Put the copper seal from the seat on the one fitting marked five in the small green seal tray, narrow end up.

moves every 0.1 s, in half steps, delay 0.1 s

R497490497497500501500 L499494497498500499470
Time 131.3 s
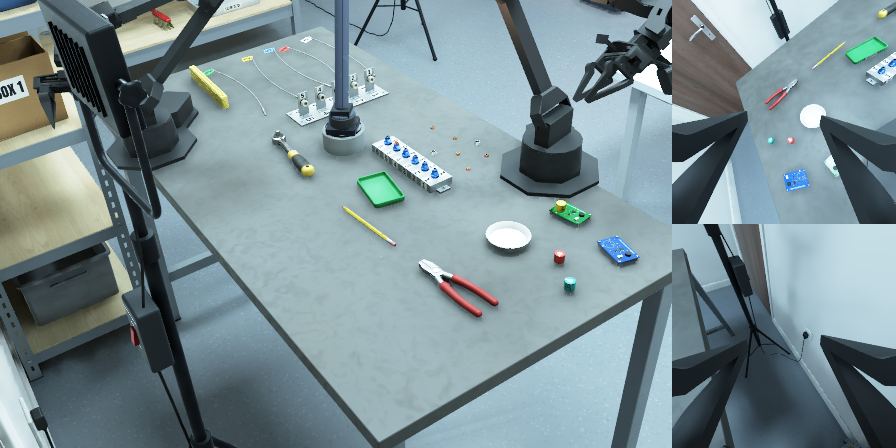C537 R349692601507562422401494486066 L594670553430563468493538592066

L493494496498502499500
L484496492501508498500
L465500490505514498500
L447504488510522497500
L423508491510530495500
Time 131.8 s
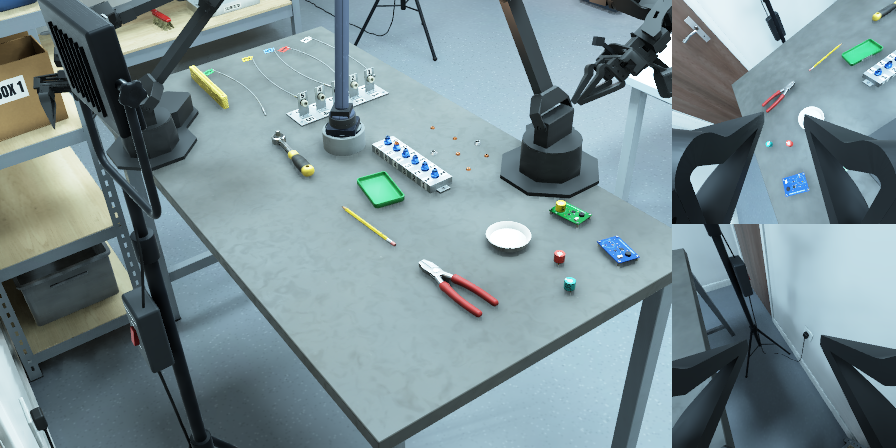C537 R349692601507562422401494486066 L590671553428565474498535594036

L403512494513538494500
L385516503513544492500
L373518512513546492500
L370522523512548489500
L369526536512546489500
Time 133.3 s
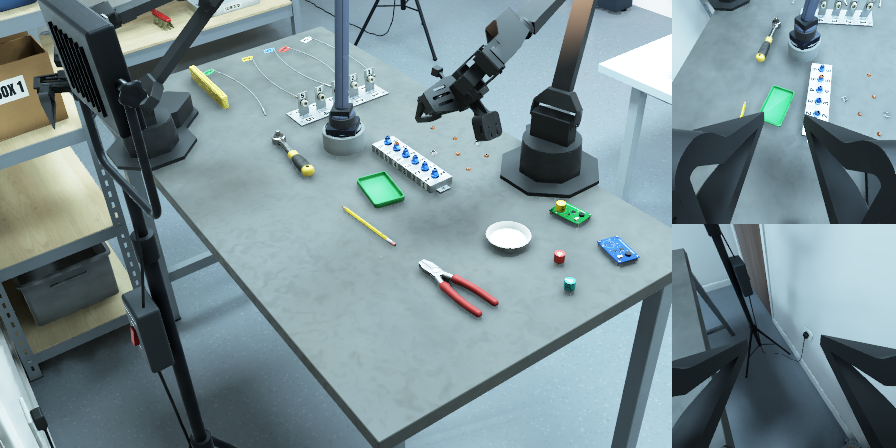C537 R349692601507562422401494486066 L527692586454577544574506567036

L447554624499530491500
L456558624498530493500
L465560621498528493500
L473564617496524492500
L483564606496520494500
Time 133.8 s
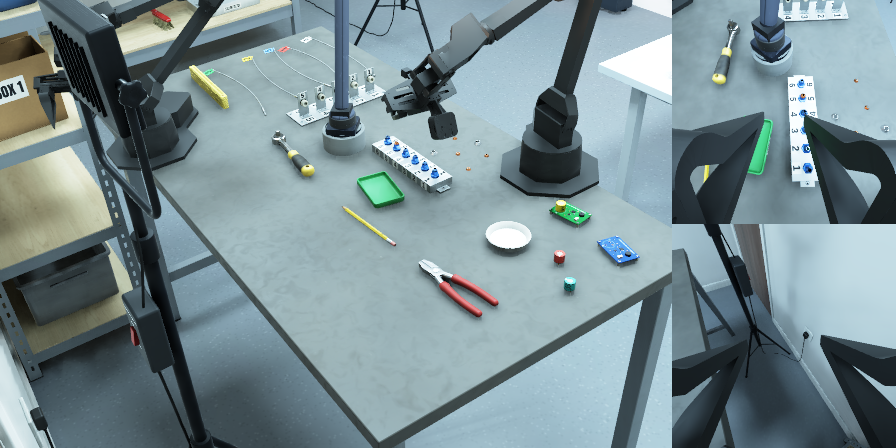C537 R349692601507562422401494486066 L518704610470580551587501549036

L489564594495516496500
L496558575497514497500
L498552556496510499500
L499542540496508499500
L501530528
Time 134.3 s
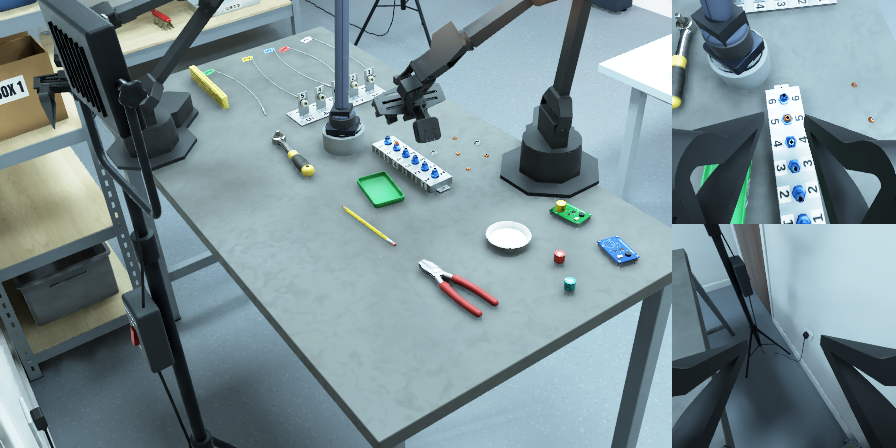C537 R349692601507562422401494486066 L517716626478583551592500540036

L501518517
hold
hold
hold
L498500506501502503486
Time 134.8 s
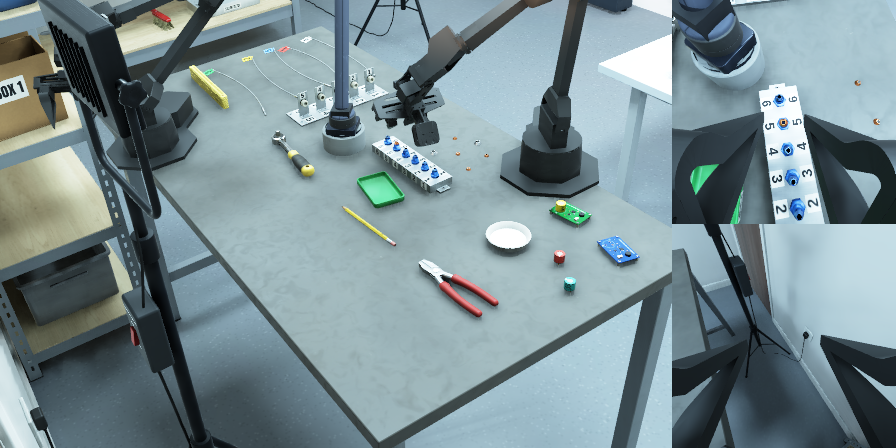C537 R349692601507562422401494486066 L517720628479584551592500538036

L497510509502502501500
L496524511503502499500
L495532513503500497500
L496534511503500497500
L496530507
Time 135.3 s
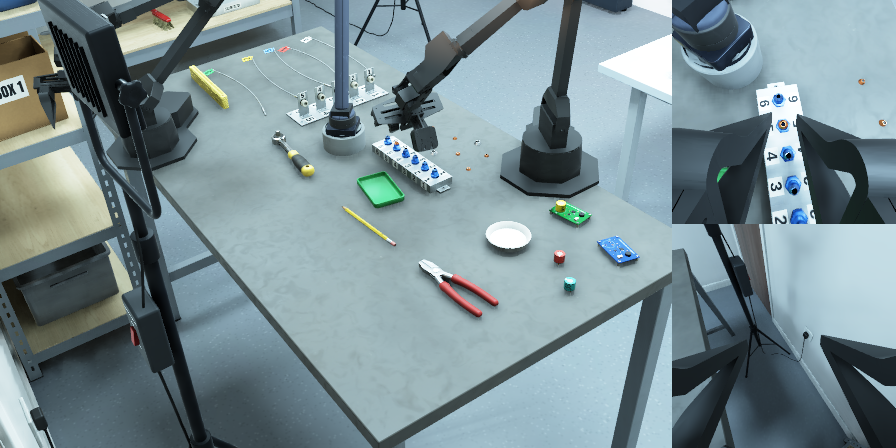C537 R349692601507562422401494486066 L517724629481583552592498538022

L495526502503500499500
L496518501
L496512499502498501500
hold
L497500497502498501500
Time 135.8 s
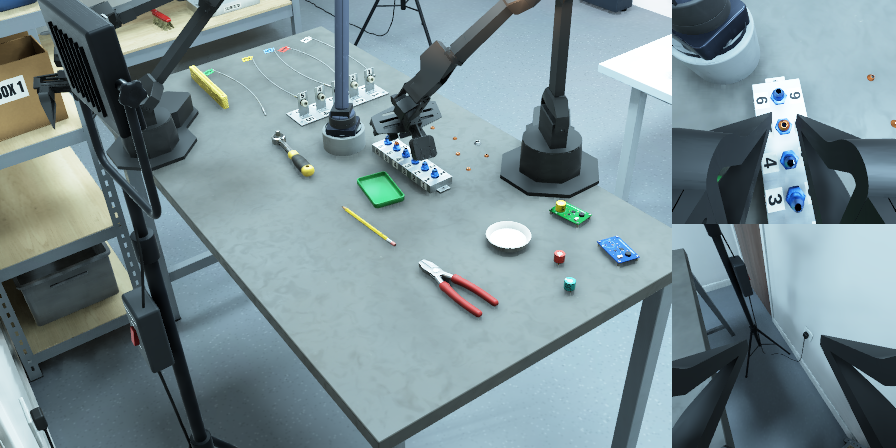C537 R349692601507562422401494486066 L516729630482583552592496538022

hold
hold
L497500501
L499504504
L499508504501502503500
hold
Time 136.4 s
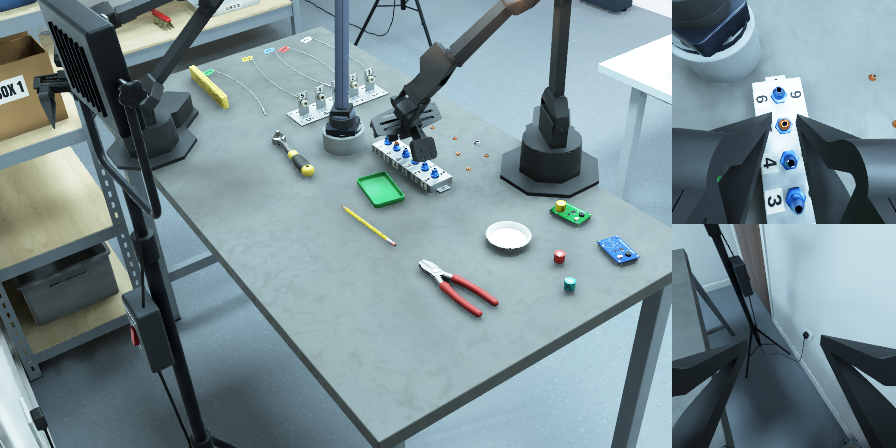C537 R349692601507562422401494486066 L516730630482583553592496539022

L499504504
L499500502
R497492497 L499498502499500502500
hold
hold
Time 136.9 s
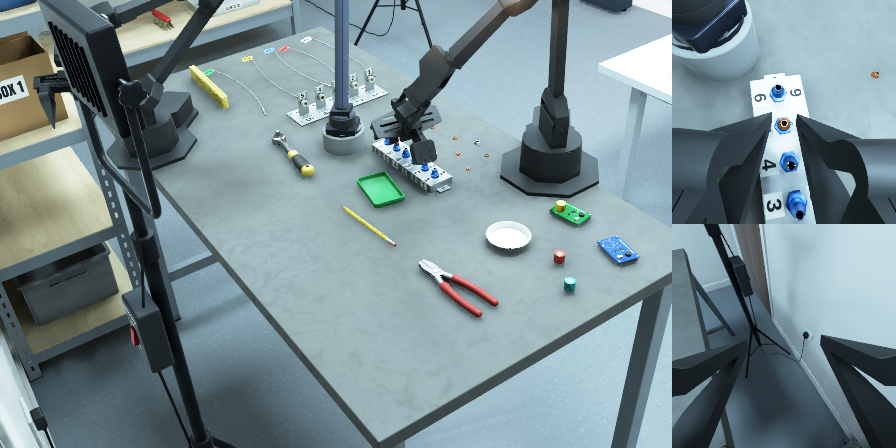C537 R349692601507562422401494486066 L516731630482583553592496538022

L497492503501500503497
L493488502501500503496
hold
L493488502501500504497
hold
L491488501501500504497
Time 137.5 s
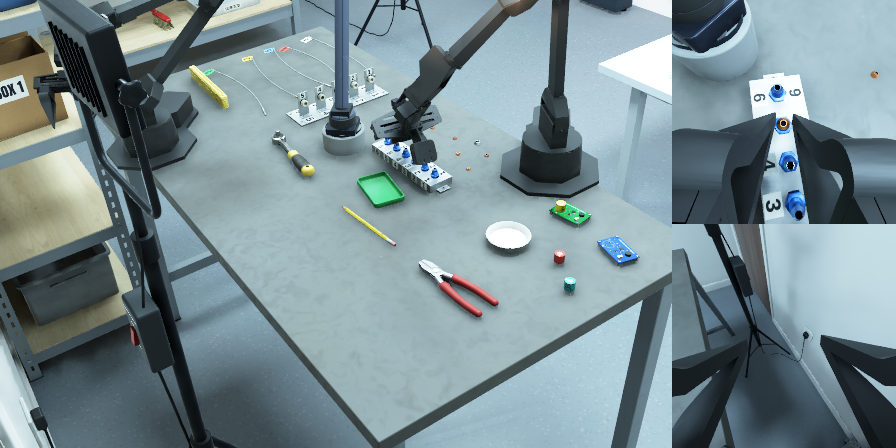C537 R349692601507562422401494486066 L517731630482583553592496538015

hold
L491488501501500504497
hold
hold
L488470498499496504500
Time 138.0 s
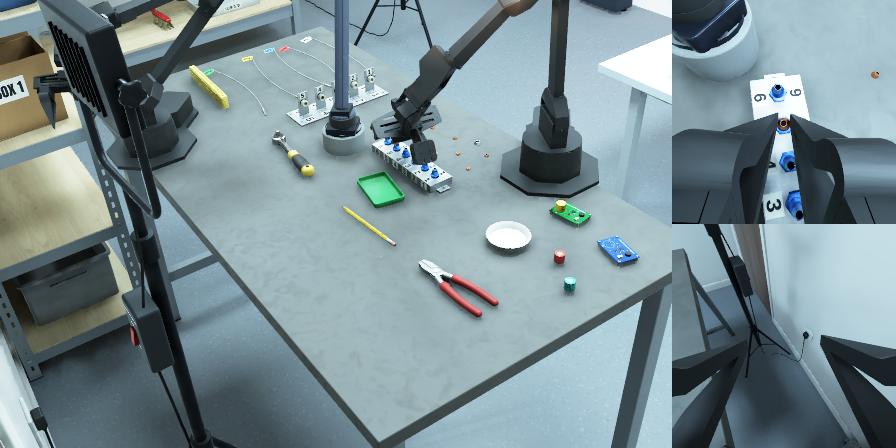C537 R349692601507562422401494486066 L516731630482583553592496538011

L484454492497490503500
L476436471495484502496
L467430449492476504508
L457442416489468501500
L449458390486462497500
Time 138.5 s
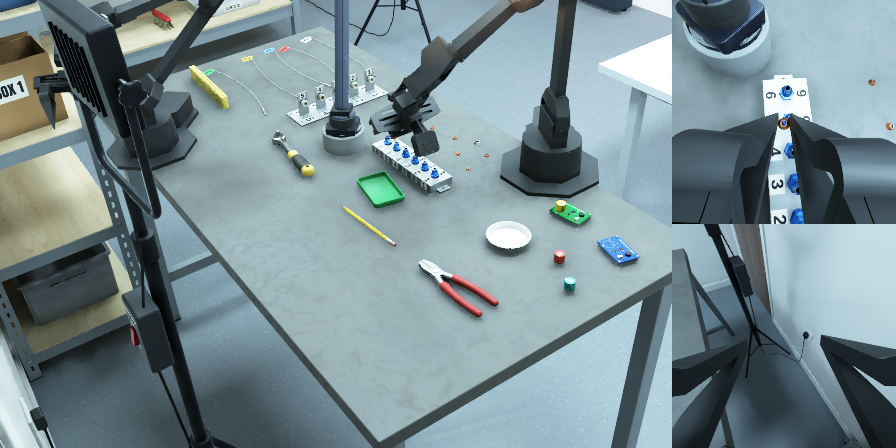C537 R349692601507562422401494486066 L514724624479585548587494549010

L445476376484460497500
L445492376484460497500
L451512390486464497500
L459526408488468498500
L474538434491472497500
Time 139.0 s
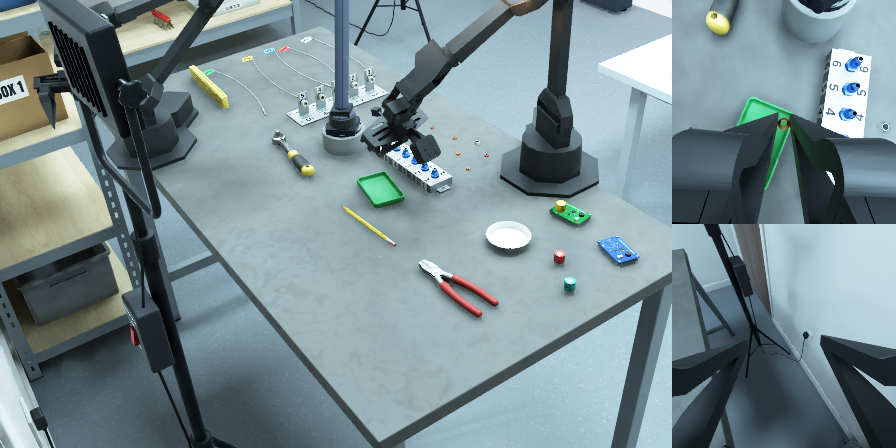C537 R349692601507562422401494486066 L506724604473590534573495569011

L486542455492478497500
L491534476494484498500
L496526492496490499500
L499516497
hold
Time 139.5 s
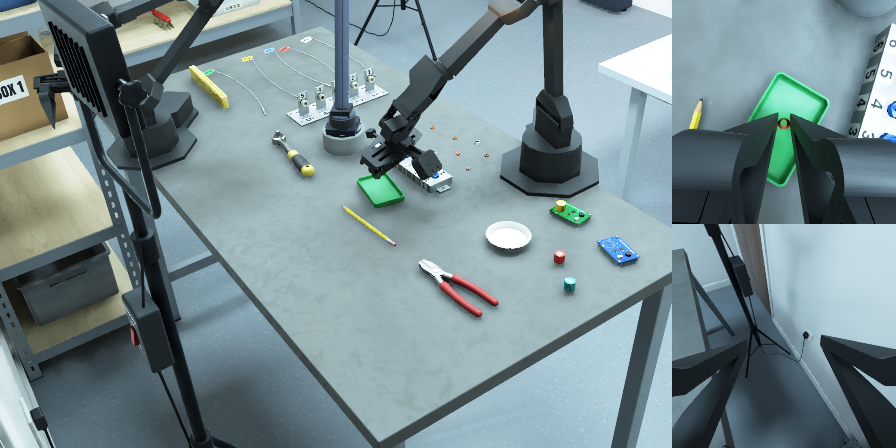C537 R349692601507562422401494486066 L504732597472592527563497577011

hold
hold
L499506497
L500516494499498502500
L499522491
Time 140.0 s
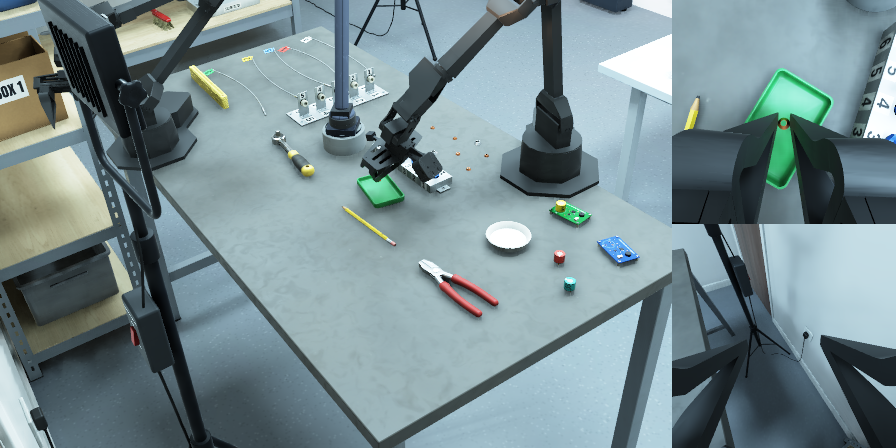C537 R349692601507562422401494486066 L504734597472592527563497578011

L499522491
L499516491
L500512494
hold
hold
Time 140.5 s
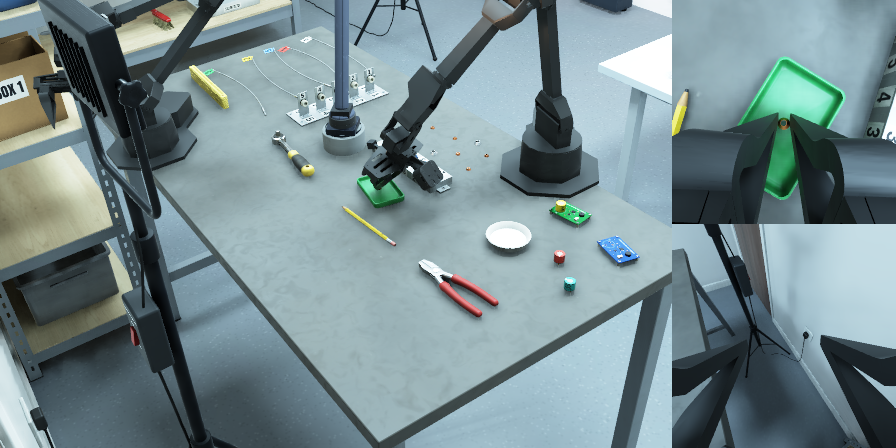C537 R349692601507562422401494486066 L505738596472592526563497578011

L497498497
hold
L497496497499500502510
L494492498499500504507
L492488499
L490486499
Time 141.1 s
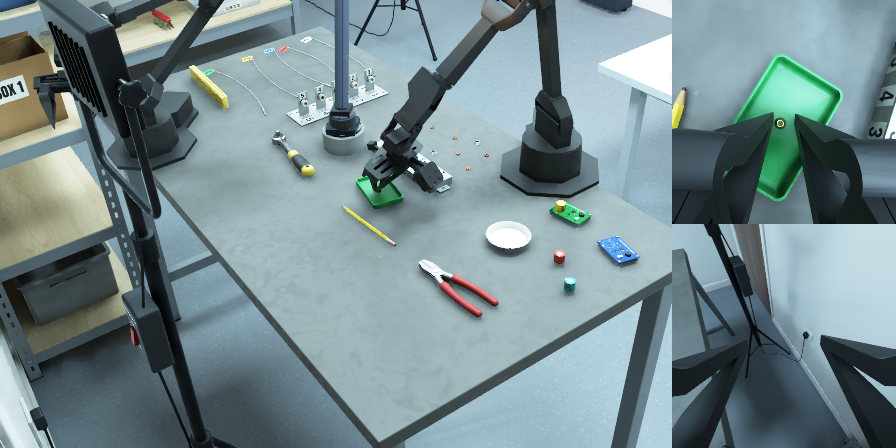C537 R349692601507562422401494486066 L505739596472592526563497578021

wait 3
L490486499
hold
hold
L489462494498498506500
L488434492
L492396487
L496372482
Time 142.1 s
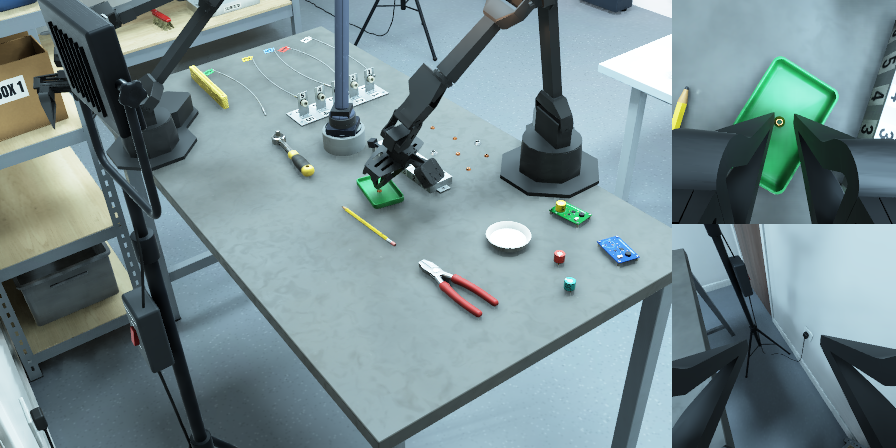C537 R349692601507562422401494486066 L505734596473593527562496578018

L502374475
L506394475
L503424480
L498450487
hold
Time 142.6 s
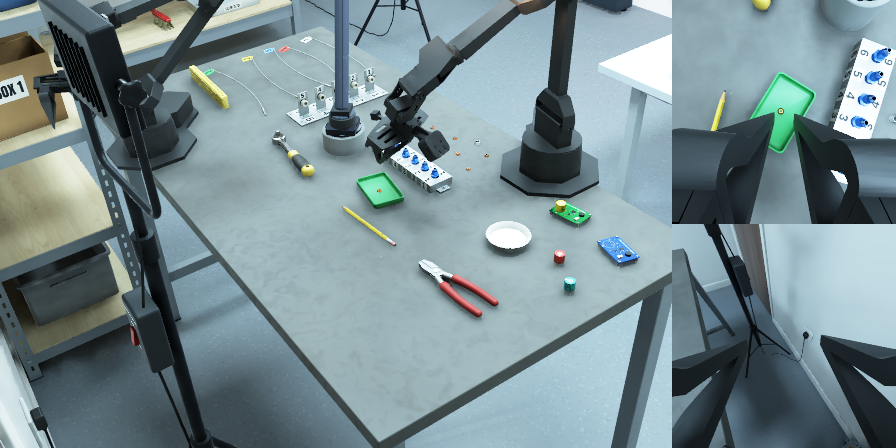C537 R349692601507562422401494486066 L507719593473592526562496578018

hold
hold
hold
hold
hold
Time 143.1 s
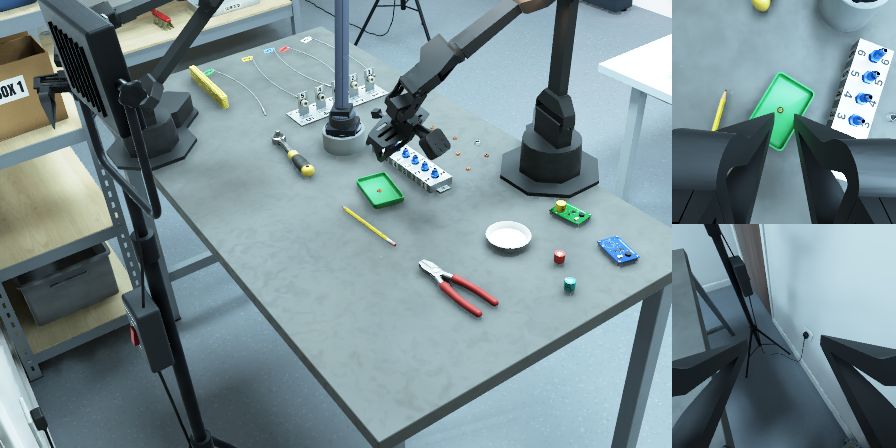C537 R349692601507562422401494486066 L508719593473592527563496578018

hold
hold
hold
hold
hold
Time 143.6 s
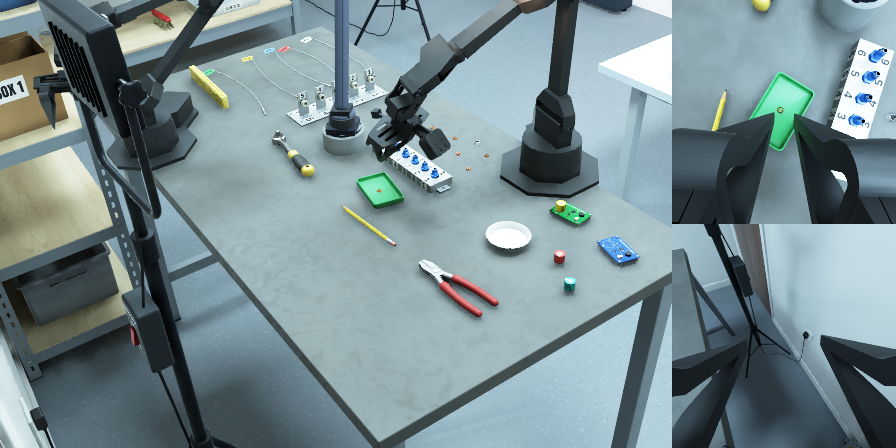C537 R349692601507562422401494486066 L508719593473592527563496578018

done
